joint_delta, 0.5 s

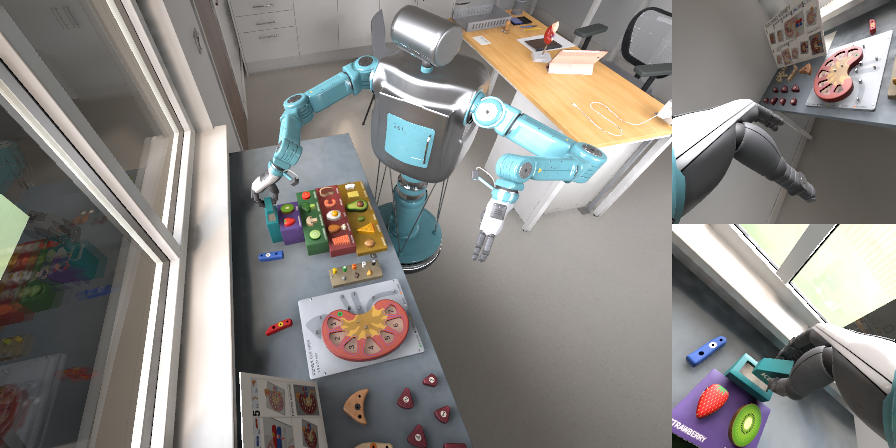R joints 86 28 -70 72 38 -93 78, 665 -257 173, -1 -1 -100, 75 -66 0, 19, tips 15 29 124, 24 64 125, 7 64 125. L joints 42 82 -18 125 64 -83 52, 459 406 243, 0 0 -100, -96 -26 0, 96, tips 15 12 123, 21 -106 124, 4 -106 125. Torso joints 269. Base. Camera 1118 420 1032, -47 -39 -79, -60 80 -4

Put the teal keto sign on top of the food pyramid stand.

R488478496464486533500485t501511497i499494499m500495498 L500500500500501501500500
